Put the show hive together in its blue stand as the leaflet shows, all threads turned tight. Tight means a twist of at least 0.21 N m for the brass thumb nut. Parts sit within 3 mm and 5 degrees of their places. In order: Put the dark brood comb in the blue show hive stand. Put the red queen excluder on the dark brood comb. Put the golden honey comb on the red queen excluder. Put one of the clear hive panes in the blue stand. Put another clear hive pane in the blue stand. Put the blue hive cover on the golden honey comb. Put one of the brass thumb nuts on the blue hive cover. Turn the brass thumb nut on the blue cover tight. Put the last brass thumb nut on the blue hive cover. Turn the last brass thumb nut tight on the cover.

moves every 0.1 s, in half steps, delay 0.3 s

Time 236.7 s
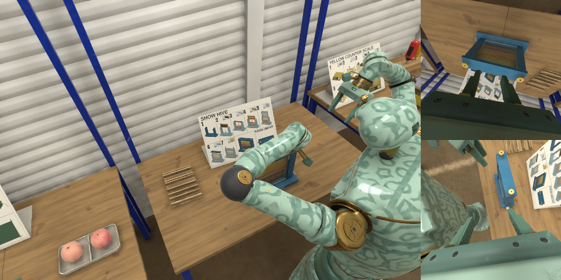C545 R610678451453585477456500590074e689671493 L555702429498589546407515466044e506643353

done
